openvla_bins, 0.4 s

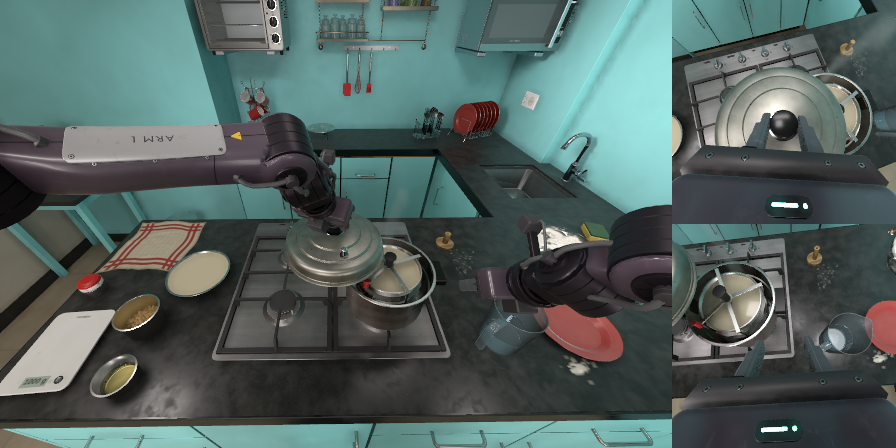R 286 121 495, -1 27 96, 100 -1 1, 56. L -4 -2 583, 21 30 93, 93 24 -29, 38. Base. Head 0 39. Camera 1571, 0 -77 -63

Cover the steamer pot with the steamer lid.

128 128 128 128 128 128 129 203 128 128 128 128 128 66 128 128 128 128 128
